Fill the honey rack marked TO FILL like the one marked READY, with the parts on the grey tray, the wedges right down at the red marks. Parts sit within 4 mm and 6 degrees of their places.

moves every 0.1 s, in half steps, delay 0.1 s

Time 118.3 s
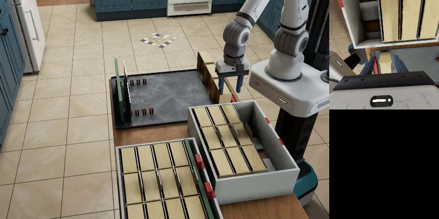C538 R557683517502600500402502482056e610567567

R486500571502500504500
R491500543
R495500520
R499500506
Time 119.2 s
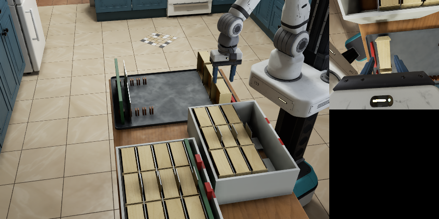C538 R554684533500600500402500482056e613565573

R499532502
R497540501
R497536501499500502477
R499524502
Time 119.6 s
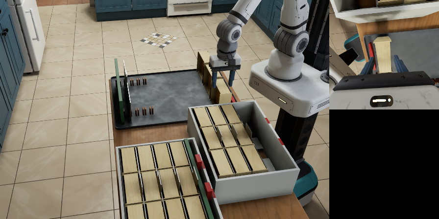C538 R553690533500600500402500482056e610566571

R501512503
hold
hold
hold
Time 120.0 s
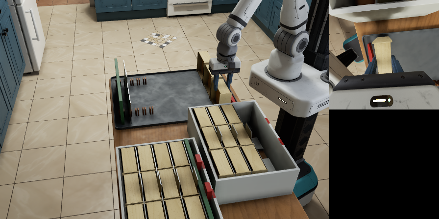C538 R553693534499600500402499482039e608567570

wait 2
R500480500
R500456500
R500428500
R500406500
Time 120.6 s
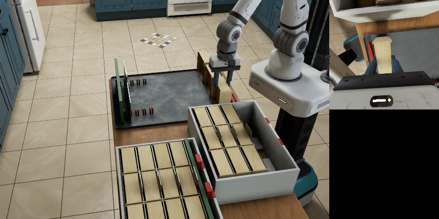C538 R553688534499600500402499482039e611566572

R500398500
R503404499
R506426485
R513450466
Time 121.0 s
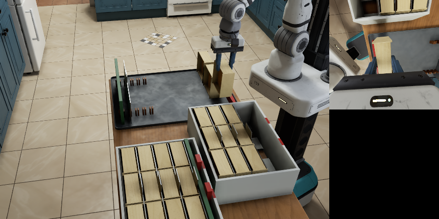C538 R553668534499600500402499482039e622564579

R525472438
R536488415
R540496403
R540500400
